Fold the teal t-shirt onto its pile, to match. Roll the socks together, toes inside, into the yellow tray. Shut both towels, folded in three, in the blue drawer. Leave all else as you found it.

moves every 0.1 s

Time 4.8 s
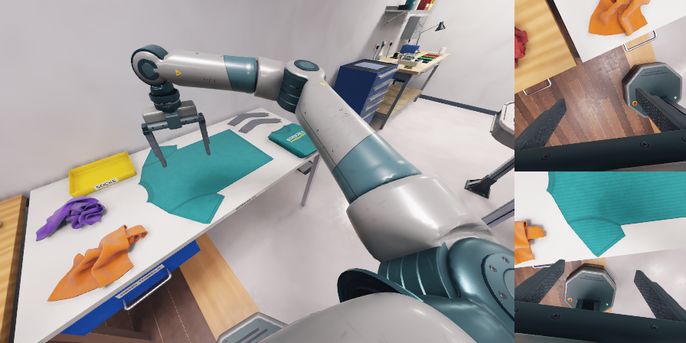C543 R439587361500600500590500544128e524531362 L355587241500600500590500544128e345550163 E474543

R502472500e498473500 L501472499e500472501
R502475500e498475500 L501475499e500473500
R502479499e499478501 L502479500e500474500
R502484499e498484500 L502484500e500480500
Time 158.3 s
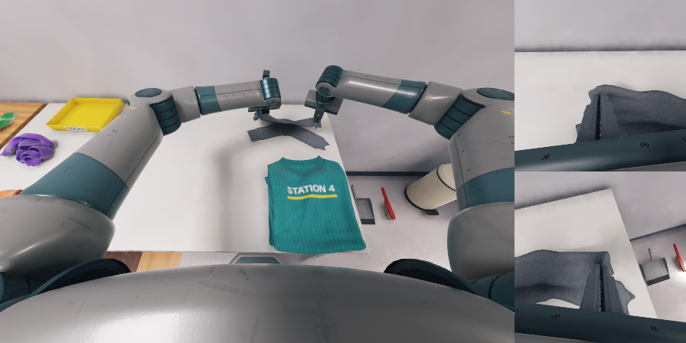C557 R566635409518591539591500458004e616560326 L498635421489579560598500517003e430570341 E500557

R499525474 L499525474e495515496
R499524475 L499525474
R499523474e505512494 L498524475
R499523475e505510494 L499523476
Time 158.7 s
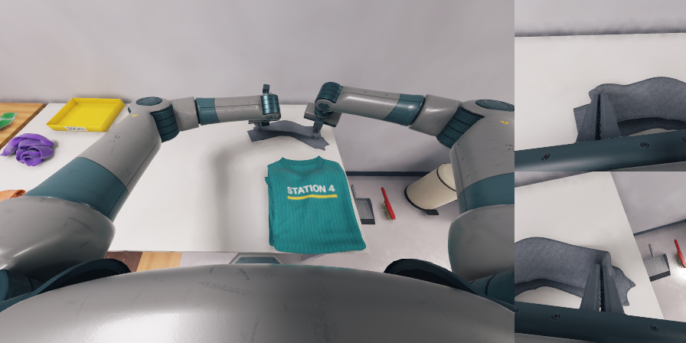C557 R565644401517591538591500458004e619565323 L498644413489579560598500517003e428575339 E500557

R499520479 L499520479
R499515484 L499516483
R499509489499500500500 L499509489
hold
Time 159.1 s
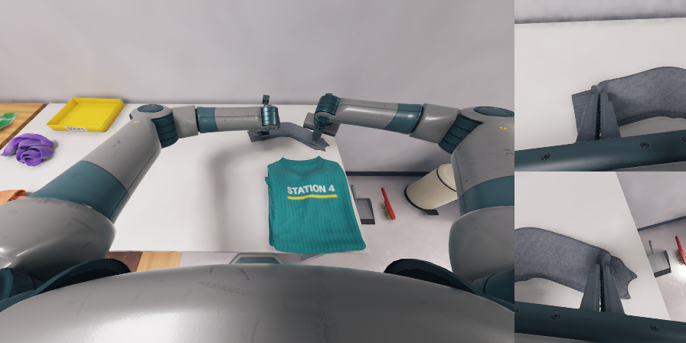C557 R565650395517591538591500458004e621567321 L498650408489579560598500517003e427579338 E500557

hold
hold
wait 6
R499500499
L499501499
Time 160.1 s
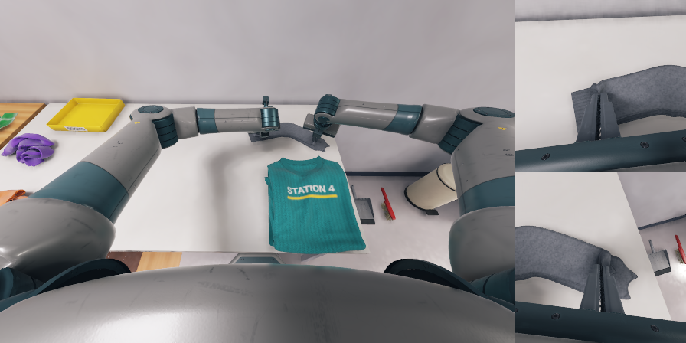C557 R565650395517591538591500458004e621567321 L498650407489579560598500517003e427580338 E500557

R499502499 L499503499
R499502499 L499504499
R499503499 L500504499
R500502499 L500504499
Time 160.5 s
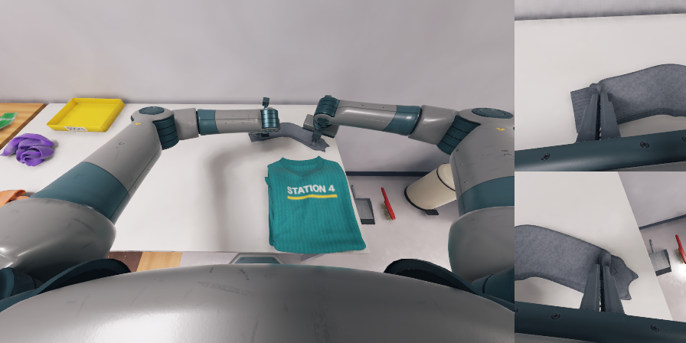C557 R565651395517591538591500458004e620568321 L498651407489579560598500517003e427580338 E500557

R500502499 L499504499
R500502499 L499505499
R496503500 L496505500
R490503500 L490504500
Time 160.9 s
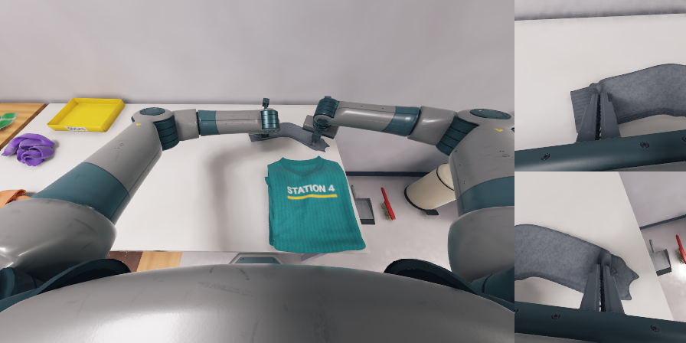C557 R565652395517591538591500458004e620569322 L498652408489579560598500517003e427581338 E500557

R482502501 L481504500
R473502501 L471504501
R466501501 L464503501
R462501500 L461503501
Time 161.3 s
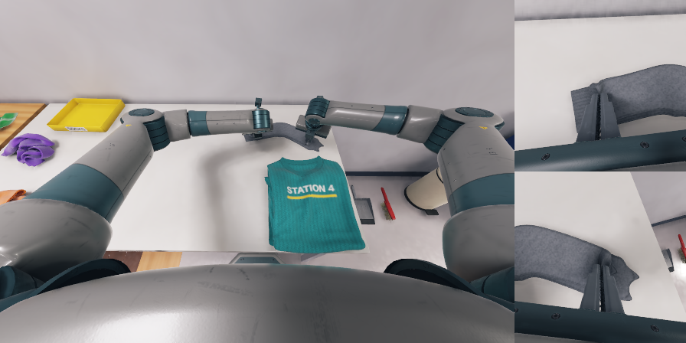C557 R557652396518591538591500458004e615570325 L490652408490579561599500517003e420581337 E500557

R461501500500500500500 L460503500
R461501499 L460503500
R461501499501500500500 L460503499
R461501499 L460503499
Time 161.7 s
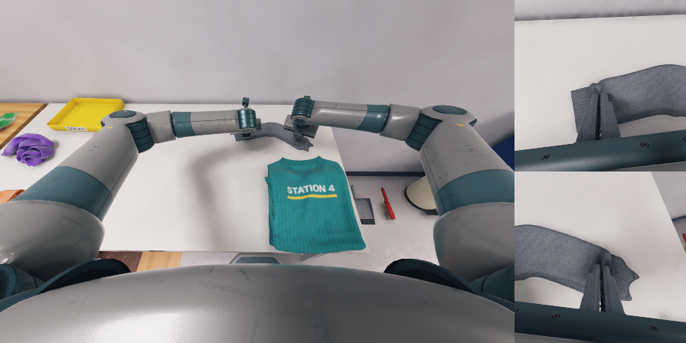C557 R545652396518591538591500458004e607572330 L478651408490579561599500517003e410581335 E500557

R461501499 L460503498
R461501498 L460503498
R461501497 L460503498
R461501497 L460504497
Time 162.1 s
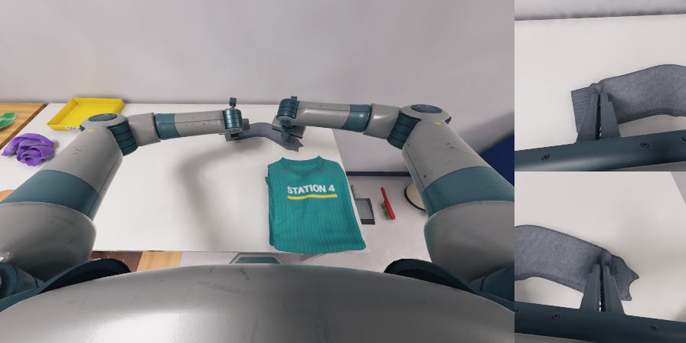C557 R533652395518590539591500458004e597574333 L466652408490579561599500517003e399581331 E500557

R462501497 L460504497
R462501497 L460504497
R460501497 L459503497
R460502497 L458503497
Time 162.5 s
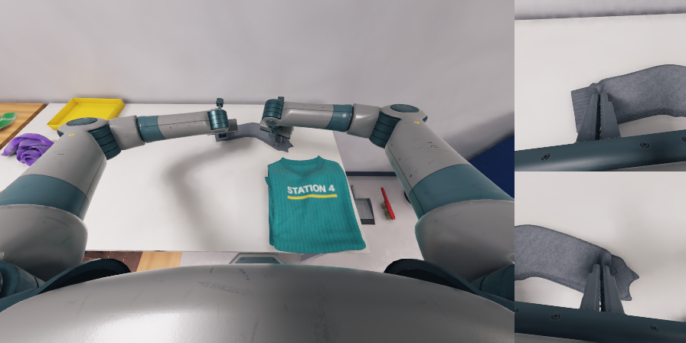C557 R521652395518590539591500458004e587576337 L454652407490579561599500517003e389580327 E500557

R459502497 L458503497
R459501497 L457503497
R460501496 L458503496
R461501495 L459504495
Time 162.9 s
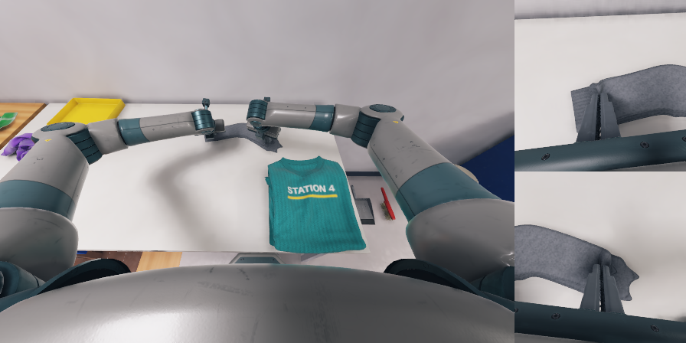C557 R508652394518590539591500458004e576578339 L441652406490579561599499517003e379579321 E500557

R462502494 L461504493
R463502493 L462504492
R464501491 L463503490
R466501490 L465503489
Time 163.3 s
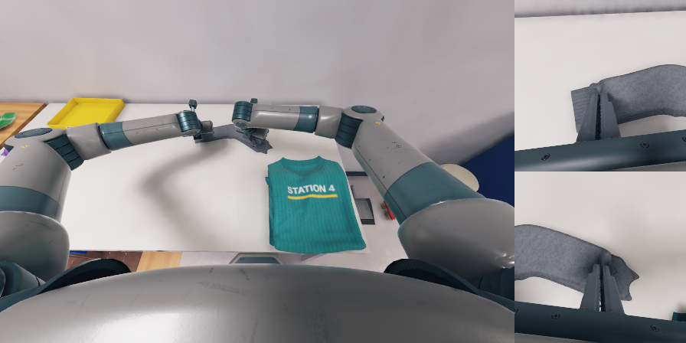C557 R496652392518590539591500458004e565580340 L429652404490579561599499517003e371578315 E500557

R468501488 L467504488
R470502486 L468504486
R471502484 L469504484
R471501483 L469503481
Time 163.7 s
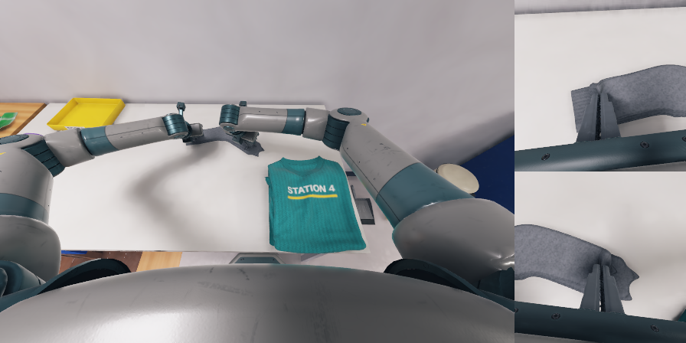C557 R486652388518590539591500458004e557581340 L419652400490579561599499517003e363577308 E500557

R471501480 L470504479
R471502478 L470504478
R472502476 L471503476
R472502475 L471503474
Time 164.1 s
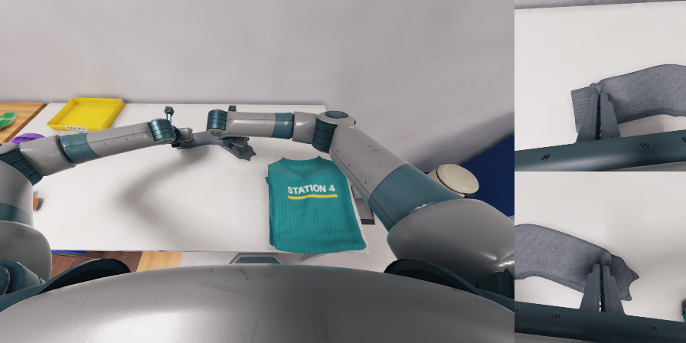C557 R477652381518590539591500458004e549583339 L410652394490579561599499517003e356575300 E500557

R473501473 L471503472
R473501471 L472503470
R474501469 L473503469
R474502468 L474503467
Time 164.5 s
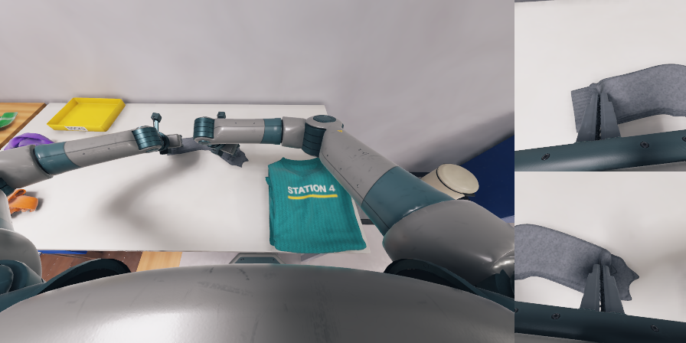C557 R469652372518590539591500458004e542585337 L402652385490579561599500517003e349573291 E500557

R475502466 L474503466
R476501465 L475503464
R479501466 L478503466
R483502471 L482503470
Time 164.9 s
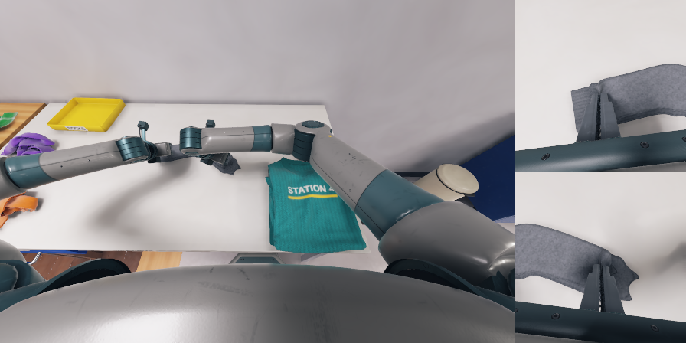C557 R461652362518590539591500458004e535588334 L394652374490579561598500517003e343571280 E500557

R489502479 L487504478
L493504486
R498501494
hold
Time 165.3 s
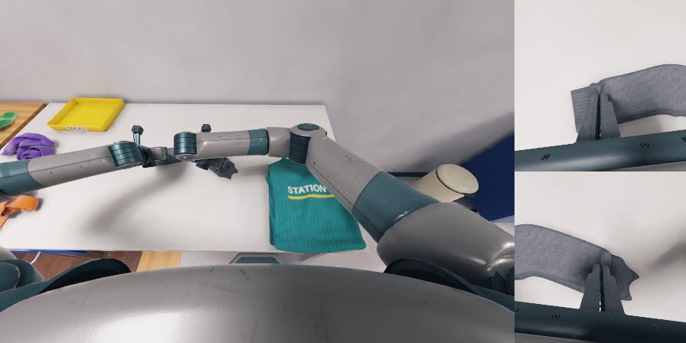C557 R459652358518590539591500458004e532589333 L392652371490579561599500517003e340569276 E500557

hold
hold
R502500498500500500508 L498502497499500500508
R504499497500500500516 L496500497499500500516
R505499497 L495500497
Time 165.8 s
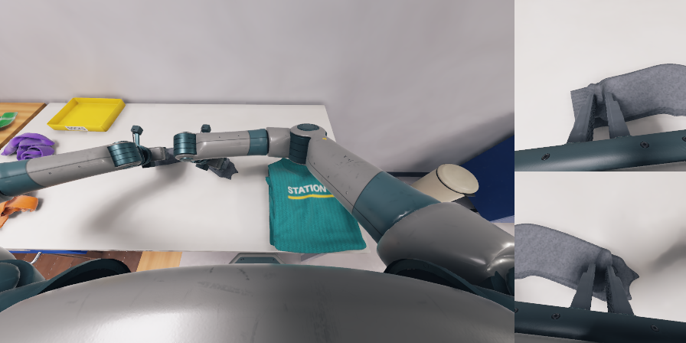C557 R459652357518590539591500458019e532589333 L391652370490579561599500517019e340569275 E500557

R506499497499500500509 L495500498500499500509
R506499497 L495500498
R506499497500500500508 L495500498500500500508
R506499497 L495500498
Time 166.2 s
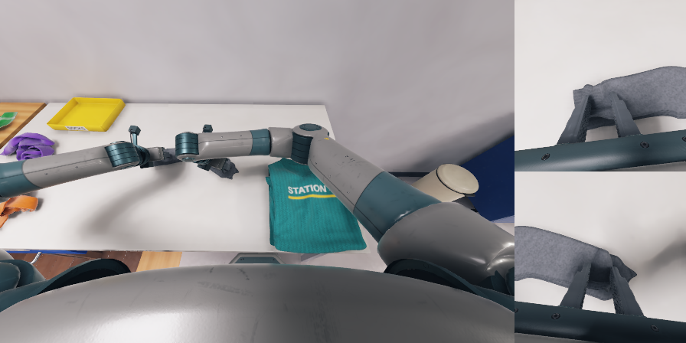C557 R461652357518591539591500458036e534590333 L390651370490579561598499518035e340568274 E500557

R506499497 L495500498
L496500498
hold
hold
